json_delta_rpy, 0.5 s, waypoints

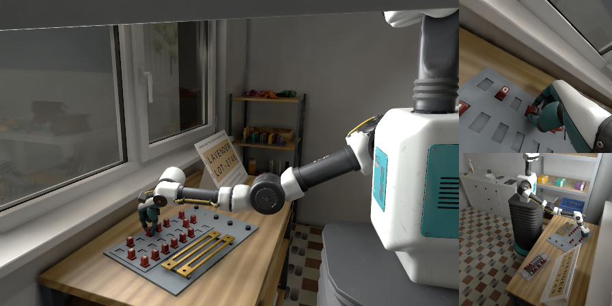R 726 -237 35, 0 0 -100, 93 -36 -1, 5, tips 15 31 124, 16 59 125, 7 43 73, -10 40 64, -22 39 58. Base. Camera 254 582 544, 22 -94 -25, -97 -23 2

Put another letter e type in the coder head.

{"arm": {"position": {"x": -19.6, "y": -30.9, "z": 53.5}, "grip": 0.00, "thumb": {"thumb_x": 0.0, "thumb_y": 4.9, "thumb_z": -1.0}, "index": {"index_x": 0.0, "index_y": -4.1, "index_z": -0.5}, "middle": {"middle_x": 0.0, "middle_y": 0.0, "middle_z": -3.0}, "ring": {"ring_x": 0.0, "ring_y": 0.0, "ring_z": -1.2}, "little": {"little_x": 0.2, "little_y": 0.0, "little_z": -1.3}}}
